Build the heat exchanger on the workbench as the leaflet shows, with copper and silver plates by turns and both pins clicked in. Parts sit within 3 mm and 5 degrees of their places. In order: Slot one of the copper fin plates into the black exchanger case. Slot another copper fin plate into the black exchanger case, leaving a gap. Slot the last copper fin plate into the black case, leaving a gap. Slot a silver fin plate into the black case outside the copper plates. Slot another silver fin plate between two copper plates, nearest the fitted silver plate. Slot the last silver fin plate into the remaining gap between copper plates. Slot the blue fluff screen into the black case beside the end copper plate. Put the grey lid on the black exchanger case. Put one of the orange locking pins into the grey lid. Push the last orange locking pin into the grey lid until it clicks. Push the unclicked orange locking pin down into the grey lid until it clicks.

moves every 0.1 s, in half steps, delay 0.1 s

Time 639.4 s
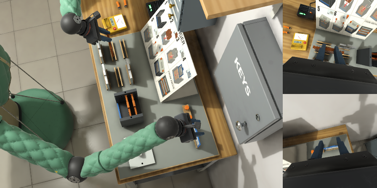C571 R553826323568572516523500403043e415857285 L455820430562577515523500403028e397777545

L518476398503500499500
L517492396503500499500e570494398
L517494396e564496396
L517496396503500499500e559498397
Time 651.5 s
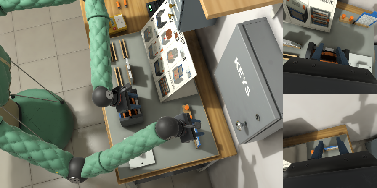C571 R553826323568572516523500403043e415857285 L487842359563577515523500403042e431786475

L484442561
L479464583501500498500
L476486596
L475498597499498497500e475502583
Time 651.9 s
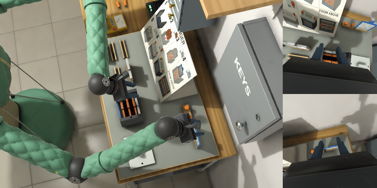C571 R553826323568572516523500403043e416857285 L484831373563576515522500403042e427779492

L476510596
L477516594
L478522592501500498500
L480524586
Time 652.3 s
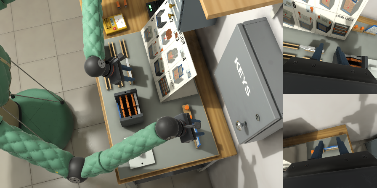C571 R553826323568572516523500403043e415857285 L480833391564575515523500403042e422780506

L483520565e474512554
L489514540
L494504517
L496500507
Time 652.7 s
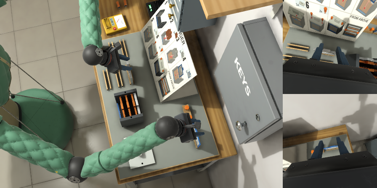C571 R553826323568572516523500403043e415857285 L477838405565575515523500403042e416782519

hold
hold
hold
hold
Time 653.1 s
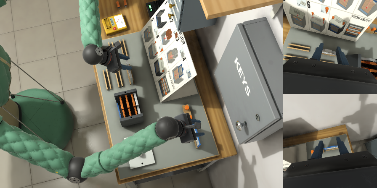C571 R553826323568572516523500403043e415857285 L477838406565575515523500403042e415782520

L499514502
L499532502
L499540502
L497534501
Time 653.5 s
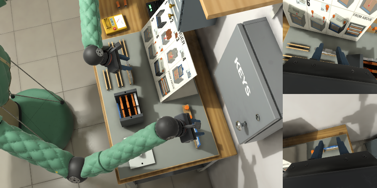C571 R553826323568572516523500403043e415857285 L477841406565575515523500403042e415784520

L497520501
hold
hold
hold
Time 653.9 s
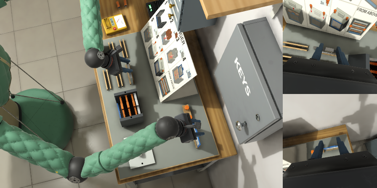C571 R553826323568572516523500403043e415857285 L477847406565575515523500403042e416787519

L496496502500500500478
hold
L499498502
hold
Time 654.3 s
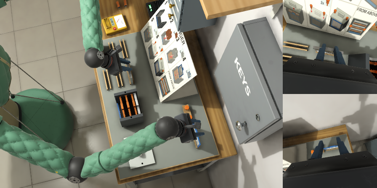C571 R553826323568572516523500403043e415857285 L477847406565575515523500403027e416787519

L499496502
L497482501500500500492
L497462501
L497432493e503468495
L498412487e506452487
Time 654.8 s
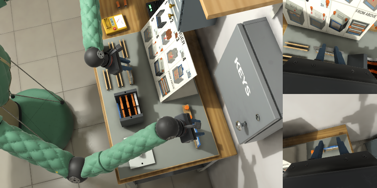C571 R553826323568572516523500403043e415857285 L477842405564575516523500403027e416783519

L499400476
L500404465
L504410448503500499500
L503428434
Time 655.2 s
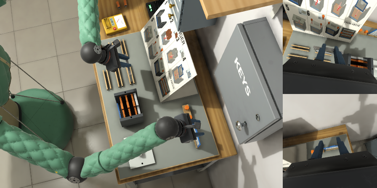C571 R553826323568572516523500403043e415857285 L477824400564575516523500403027e417775515

L504448418504500500500e534472415
L504470406504500500500e537484398
L504486399e536494393
L504496399503500499500
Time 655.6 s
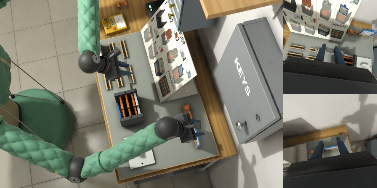C571 R553826323568572516523500403043e415857285 L479813383564575518523504403027e424767498

L505506404504500500500
L502514412
L501514433503502499500
L500512458
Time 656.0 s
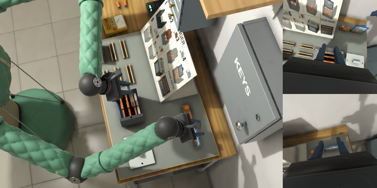C571 R553826323568572516523500403043e416857285 L480815362563575520523507403027e429767476

L499504483
L498498496
hold
hold
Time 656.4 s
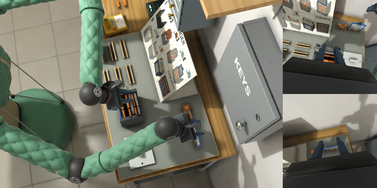C571 R553826323568572516523500403043e416857285 L480817356564574520523507403027e430768470

L497504501
L496510500
L497514498
L499514497498500499500
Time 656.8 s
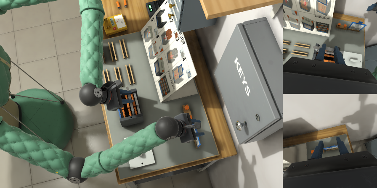C571 R553826323568572516523500403043e415857285 L480818356564574520523507403027e430769470

L498516503494500499500
L494520510488500497500
L494530510488500497500
L495534509494500499500
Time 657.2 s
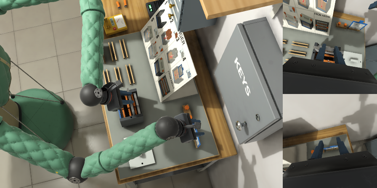C571 R553826323568572516523500403043e416857285 L480822356565574518523503403027e430773472

L497532505
L498526503
L496524502e502518497
L496524502e502520497
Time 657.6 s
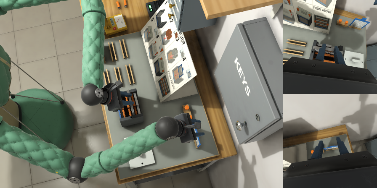C571 R553826323568572516523500403043e415857285 L480830357565574516523500403027e431777474

L497522501e502524497
L499528502e502524492
L499542502
L496552502
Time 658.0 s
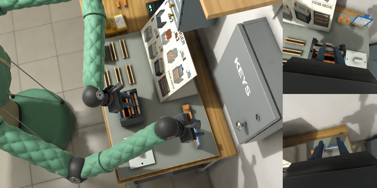C571 R553826323568572516523500403043e415857285 L480836357565574516523500403027e431780473

L496544502
L496524502
hold
hold
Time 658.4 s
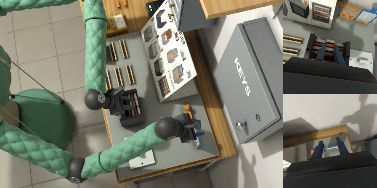C571 R553826323568572516523500403043e415857285 L480845357565574515523500403027e431785473

hold
hold
L499498502499500502515
hold
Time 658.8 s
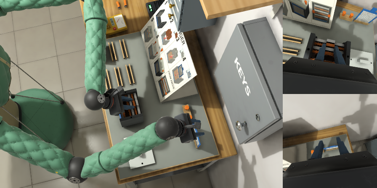C571 R553826323568572516523500403043e415857285 L480845357565574515523500403027e431785473

hold
L497494501
L497478501
L495460504
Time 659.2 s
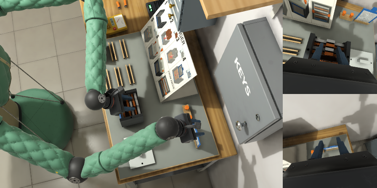C571 R553826323568572516523500403043e415857285 L480845357565575515523500403042e431786473

L490436513
L482424529
L469446558e489478552
L454482582e483494577
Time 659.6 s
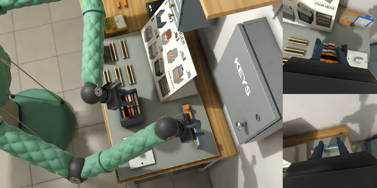C571 R553826323568572516523500403043e415857285 L478832361565575515523500403042e430780477

L448502595499500502500e478506590
L446508598e473508594
L447508597501498503500
L446508596501498503500
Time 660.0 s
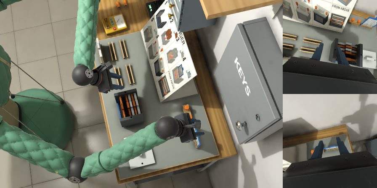C571 R553826323568572516523500403043e416857285 L467833381564575514522499403042e425778496

L446508596
L447508597501500503500e457508593
L447508597e452510593
L448508595e448510592
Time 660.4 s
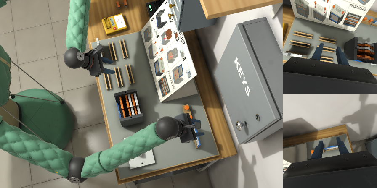C571 R553826323568572516523500403043e415857285 L455835404563576515523500403042e414779521

L447510597501498503500e441512595
L447508597e436510592
L448508592e433512590
L450506589499500502500e428510582
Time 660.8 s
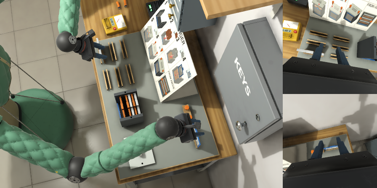C571 R553826323568572516523500403043e415857285 L446837422562577515523500403042e405780536

L460506569
L474502545
L487502520
L496500507
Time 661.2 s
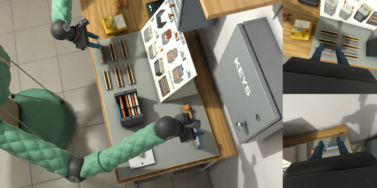C571 R553826323568572516523500403043e415857285 L439838435562577514523500403042e392781550

hold
L498496499
hold
hold
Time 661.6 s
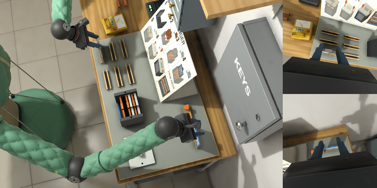C571 R553826323568572516523500403043e415857285 L439838435562577515523500403042e391781551

L497514501
L498532499
L498538499e506522494
L498534499
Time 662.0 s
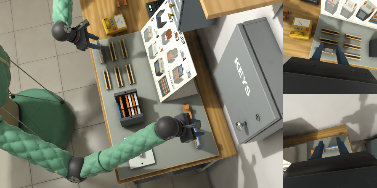C571 R553826323568572516523500403043e415857285 L439843435562577515523500403042e391784551

L497518501500500500500
hold
L497498501
hold
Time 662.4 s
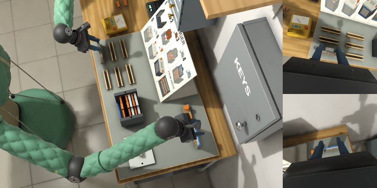C571 R553826323568572516523500403043e415857285 L439847435562577515523500403042e392786551

hold
hold
L497496501500500500478
hold
hold
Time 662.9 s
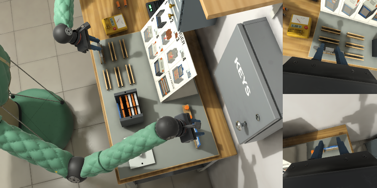C571 R553826323568572516523500403043e415857285 L439847435562577515523500403028e392786551

hold
L498488499
L498472499500500500492
L500446496
L502418489e505458491
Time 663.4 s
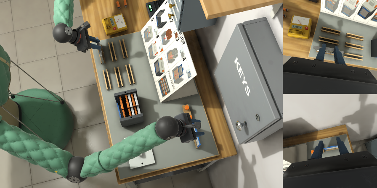C571 R553826323568572516523500403043e415857285 L439844435562577515523500403027e392785550

L505398480e511442486
L511396471e518444474
L517404457502500501500e532450459
L526422439e548456438
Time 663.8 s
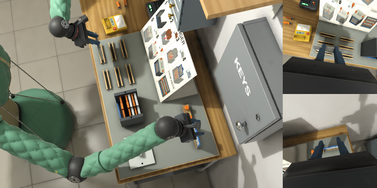C571 R553826323568572516523500403043e415857285 L440825431562577515523500403027e394773547

L532444421503500499500
L538466408
L538486404503500499500
L538496404e563498402
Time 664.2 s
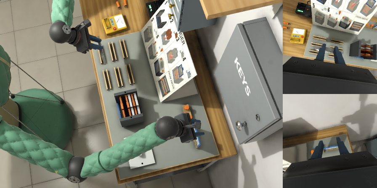C571 R553826323568572516523500403043e415857285 L449813412561578516523502403027e410765526

L538496404503500499500e557498404
L539496406e550498404
L540498405
L540496405500502500500
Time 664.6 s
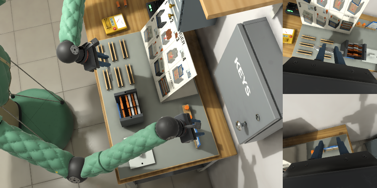C571 R553826323568572516523500403043e415857285 L457813394561577518523504403027e418763509

L538498404502502501500
L539498406503500499500
L539502406e528508397
L538510408501502498500e523510401
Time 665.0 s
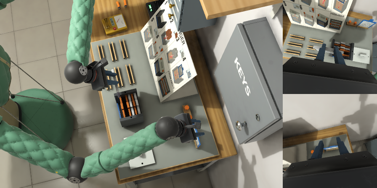C571 R553826323568572516523500403043e415857285 L467813370560578520523506403027e427763482

L531514423501502498500
L521512447
L512506472
L502500492
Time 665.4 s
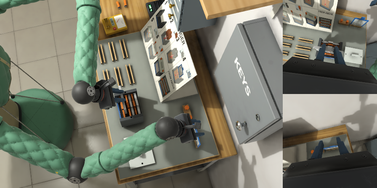C571 R553826323568572516523500403043e416857285 L473817356560577520523507403027e429764470

L499498502500500500500
hold
hold
L496502502
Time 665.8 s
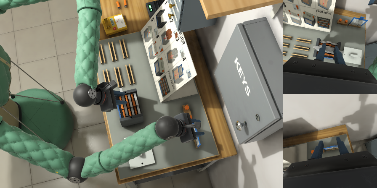C571 R553826323568572516523500403043e416857285 L473817354560577520523507403027e430764469

L496508502
L498512499
L499514497498500499500
L498518503494500499500
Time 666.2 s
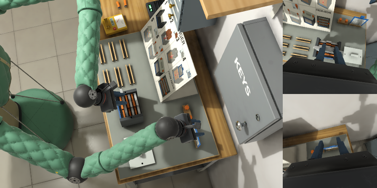C571 R553826323568572516523500403043e415857285 L473819354560577520523507403027e430766468

L494522510489500498500
L494528513489500498500
L495536509492500498500
L495554504
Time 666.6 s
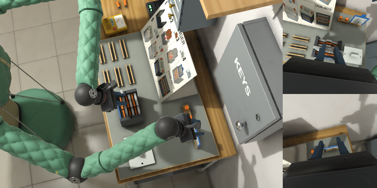C571 R553826323568572516523500403043e416857285 L473824355561578516523502403027e430770472

L496570502
L497572501
L496566502e504544493
L496544502e502526492
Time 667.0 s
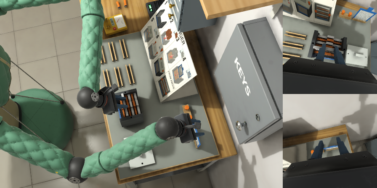C571 R553826323568572516523500403043e415857285 L473841356562577515523500403027e431780472

L496522502e501518494
Le501520494
hold
hold
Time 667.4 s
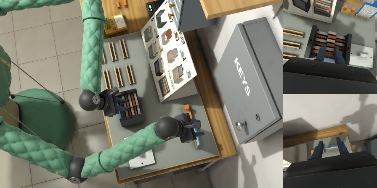C571 R553826323568572516523500403043e415857285 L473845356562577515523500403027e431782472

hold
R498508503 L496500502499500502515
R498520503 L497498501
R497538501
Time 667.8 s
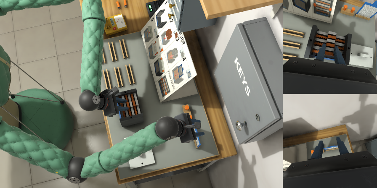C571 R553827323568572516523500403043e415857285 L473845356562577514523500403027e431782472

R497548501 L499494502500500500500
R499542502e493520512 L498480503
R498528503 L495462504500500500510
R498512503 L493438512
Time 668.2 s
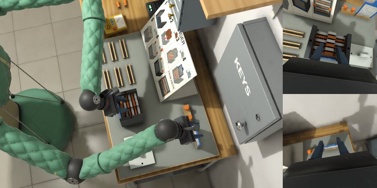C571 R554837323568572516523500403043e412863285 L473843356562577515523500403051e431780473

R496500502 L491420525500500500517
L481434557e488468549
L475458583e482480578
L471482600e477492591
